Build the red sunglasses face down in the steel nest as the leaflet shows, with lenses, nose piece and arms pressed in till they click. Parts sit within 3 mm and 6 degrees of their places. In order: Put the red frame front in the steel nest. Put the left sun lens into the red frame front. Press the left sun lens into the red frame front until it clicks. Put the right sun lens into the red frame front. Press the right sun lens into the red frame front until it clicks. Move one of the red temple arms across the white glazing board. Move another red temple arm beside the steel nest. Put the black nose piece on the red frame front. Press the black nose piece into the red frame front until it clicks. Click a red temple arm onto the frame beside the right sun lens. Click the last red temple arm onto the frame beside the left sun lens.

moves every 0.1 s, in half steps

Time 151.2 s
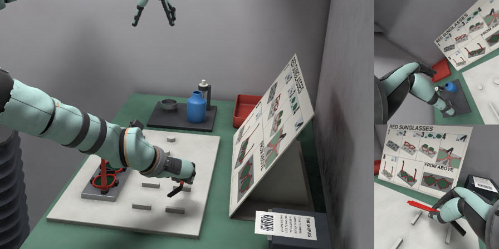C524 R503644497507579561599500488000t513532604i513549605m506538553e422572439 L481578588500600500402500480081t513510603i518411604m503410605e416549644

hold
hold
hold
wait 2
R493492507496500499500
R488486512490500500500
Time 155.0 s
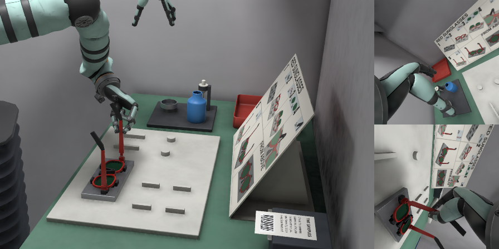C524 R464632535490561421599496484000t513532604i513549605m506538553e445553519 L481578588500600500402500480081t513510603i518411604m503410605e416549644

hold
hold
hold
hold
R498498498
R499498496
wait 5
R498498502
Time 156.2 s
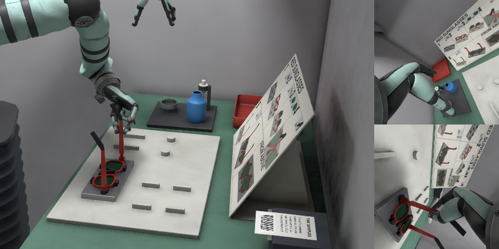C524 R465633534490561421599496484000t513532604i513549605m506538553e445553519 L481578588500600500402500480081t513510603i518411604m503410605e416549644

hold
hold
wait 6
R496498499
hold
R498500500
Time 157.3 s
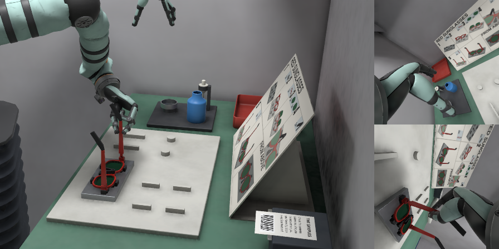C524 R464633534490561421599496484000t513532604i513549605m506538553e445554519 L481578588500600500402500480081t513510603i518411604m503410605e416549644

R498500500
R498500498
R498500498
hold
hold
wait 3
